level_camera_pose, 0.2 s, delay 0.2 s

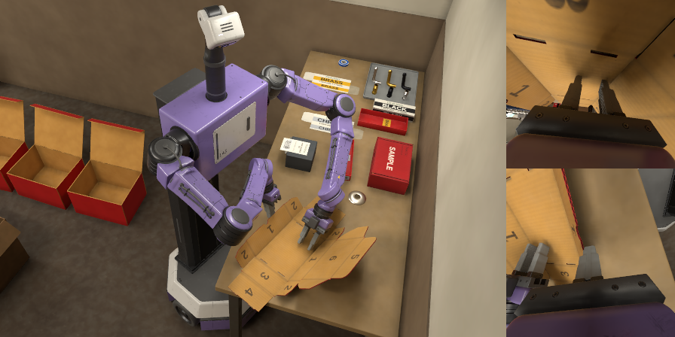R 96 1383 1031, 22 96 -19, -73 29 62, 0. L 223 1420 926, -37 81 -45, 76 0 -64, 33. Base. Camera 1440, 2 74 67, 100 -2 0
R524846508522596481427529562000 L556855481463581455576500436033 B500500500

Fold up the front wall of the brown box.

R530844492505600495424507565000 L555858482463582457576500435034
